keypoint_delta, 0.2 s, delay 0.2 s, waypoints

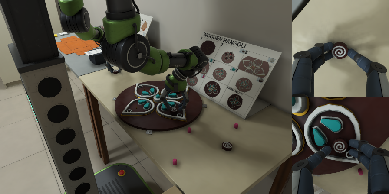R 100 551 791, -2 100 2, 100 2 -8, 37, tips 0 -28 146, 12 26 146, -12 26 146. L -217 581 1255, 0 100 0, 99 0 -17, 29, tips 0 23 145, 12 -23 147, -12 -22 147. Base. Camera 598, -2 53 85, 100 5 0

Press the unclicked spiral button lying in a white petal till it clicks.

R522500500500501496508499496t500500500i500501500m500500500 L499500500487500502516501496t500494498i500505499m500505499 B501501500
